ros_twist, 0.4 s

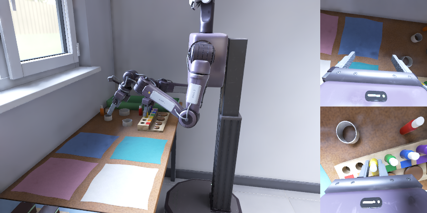R 405 -92 64, 20 -5 -98, -22 -98 0, 25. L 528 172 185, 50 -1 -87, 0 -100 1, 110. Base. Camera 109 1301 606, 14 -94 -33, -99 -15 1

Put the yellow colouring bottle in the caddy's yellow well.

right_twist: {linear: {x: -0.002, y: -0.001, z: -0.022}, angular: {x: 0.00, y: 0.00, z: 0.00}}
right_gripper: {position: 0.022}
left_twist: {linear: {x: -0.001, y: 0.000, z: 0.000}, angular: {x: 0.00, y: 0.00, z: 0.00}}
left_gripper: {position: 0.110}
cmd_vel: {linear: {x: 0.000, y: 0.000}, angular: {z: 0.000}}
